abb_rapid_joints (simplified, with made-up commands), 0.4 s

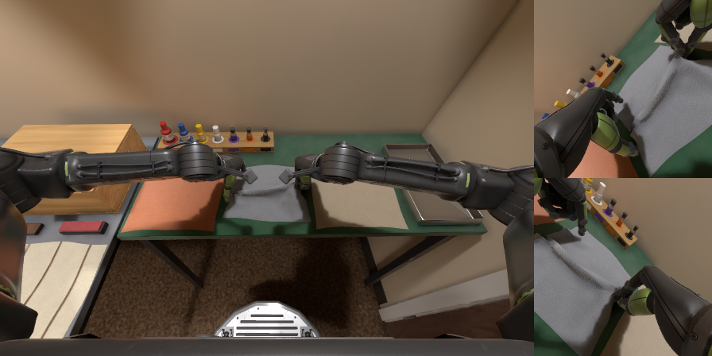R joints 71 42 -88 117 39 -70 68, 467 -100 40, -1 0 -100, 97 25 0, 0, tips 13 45 123, 23 47 125, 6 55 125, -10 43 56, -22 41 51. L joints 78 41 -96 116 42 -66 69, 466 91 40, -2 0 -100, -95 30 2, 60, tips 12 5 124, 20 -101 126, 4 -40 80, -10 -41 63, -21 -40 57. Torso joints 383. Base. Head 0 52. Camera 98 0 545, 62 0 -79, 0 -100 0
T_ROB_R: MoveAbsJ [71.1,42.3,-88.4,116.9,38.7,-69.7,67.6], v10, fine, tool0;
T_ROB_R: g_MoveTo 0.0;
T_ROB_R: Set_thumb [12.9,45.5,123.1];
T_ROB_R: Set_index [22.8,47.3,124.7];
T_ROB_R: Set_middle [6.0,55.4,124.6];
T_ROB_R: Set_ring [-9.9,43.4,55.6];
T_ROB_R: Set_little [-21.6,41.5,51.2];
T_ROB_L: MoveAbsJ [77.5,41.0,-95.6,116.0,41.9,-65.6,68.9], v10, fine, tool0;
T_ROB_L: g_MoveTo 60.1;
T_ROB_L: Set_thumb [12.0,4.7,124.2];
T_ROB_L: Set_index [19.8,-101.0,125.5];
T_ROB_L: Set_middle [4.0,-39.7,80.5];
T_ROB_L: Set_ring [-9.7,-41.4,63.5];
T_ROB_L: Set_little [-21.2,-40.3,56.6];
Set_torso [382.9];
Set_base [0.0,0.0,0.0];
Set_head [0.0,51.9];

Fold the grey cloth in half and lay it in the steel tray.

T_ROB_R: Set_thumb [17.5,63.6,115.4];
T_ROB_R: Set_index [20.4,38.8,121.1];
T_ROB_R: Set_middle [5.6,47.6,120.8];
T_ROB_R: Set_ring [-10.3,43.1,55.6];
T_ROB_R: Set_little [-21.1,41.5,51.2];
T_ROB_L: g_MoveTo 71.8;
T_ROB_L: Set_thumb [13.9,12.9,122.0];
T_ROB_L: Set_index [16.1,-106.1,123.7];
T_ROB_L: Set_middle [5.0,-43.3,75.1];
T_ROB_L: Set_ring [-9.7,-40.3,65.8];
T_ROB_L: Set_little [-21.4,-39.1,59.7];
Set_head [-0.1,51.8];
